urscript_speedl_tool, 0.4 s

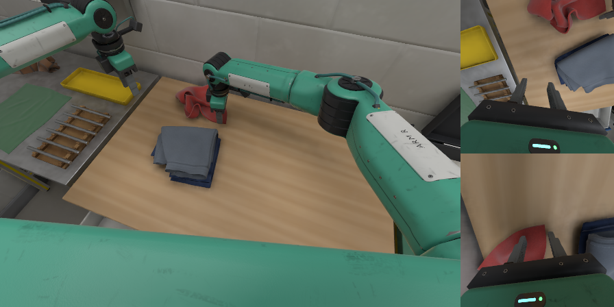R -35 609 563, 0 100 4, -14 4 -99, 46. L -303 446 527, 0 100 0, 70 0 -71, 44. Base. Head 5 57. Camera 1438, 0 84 54, 100 0 0

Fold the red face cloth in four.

speedl(in_tool([0.000, -0.001, 0.012, 0.03, -0.02, -0.02]), a=5) # right
rq_move(147) # right
speedl(in_tool([0.000, 0.000, 0.000, 0.00, 0.00, 0.00]), a=5) # left
rq_move(154) # left
set_base([0.000, 0.000, 0.000])
set_head([0.00, 0.00])
